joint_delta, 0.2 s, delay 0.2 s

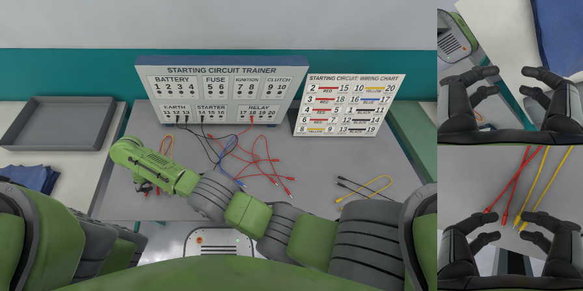R joints -60 24 48 14 37 -110 156, 335 264 870, -6 -5 -100, 48 -87 1, 33, tips 18 -24 130, 18 24 130, -18 24 130, -18 -24 130. L joints 72 3 64 43 126 146 -65, 244 646 974, 6 -4 -100, 45 90 -1, 33, tips 19 24 131, 18 -24 131, -18 -24 131, -18 24 131. Torso joints 764. Base. Head 0 60. Camera 99 6 1594, 50 0 -87, 0 -100 0

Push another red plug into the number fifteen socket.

R498526454515493519495499t500500500i500500500m500500500r500500500 L500499511489502498502499t500500500i500500500m500500500r500500500 T499 B500500500
